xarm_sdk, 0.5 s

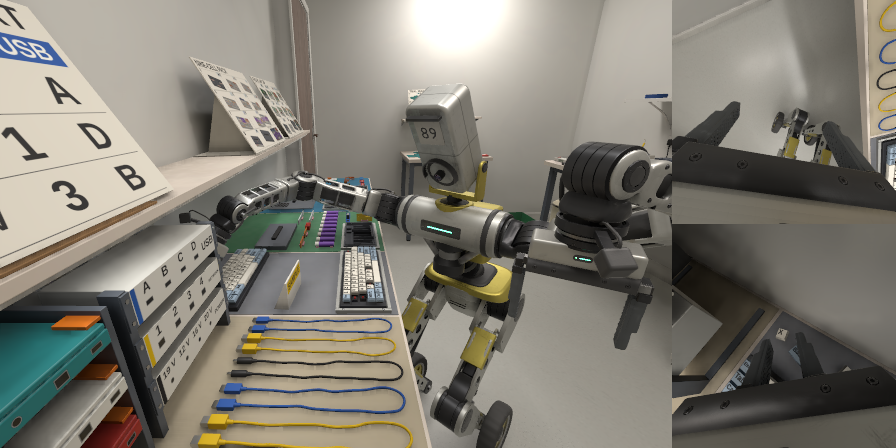R 678 -363 857, 71 -1 -71, -2 -100 -1, 31. L 400 340 954, 0 0 -100, 19 -98 0, 110. Base. Camera 865 384 1239, -64 -68 -35, -72 69 -4
right.set_servo_cartesian([678.5, -362.9, 856.6, -179.2, -45.0, -1.9])
right.set_gripper_position(240)
left.set_servo_cartesian([400.0, 339.9, 953.7, 179.8, 0.1, 11.2])
left.set_gripper_position(850)
base.move(0.0, 0.0, 0.0)

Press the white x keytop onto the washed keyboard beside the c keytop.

right.set_servo_cartesian([708.8, -356.6, 839.2, -180.1, -45.8, -8.0])
left.set_servo_cartesian([400.0, 340.1, 953.4, 179.8, 0.2, 11.2])
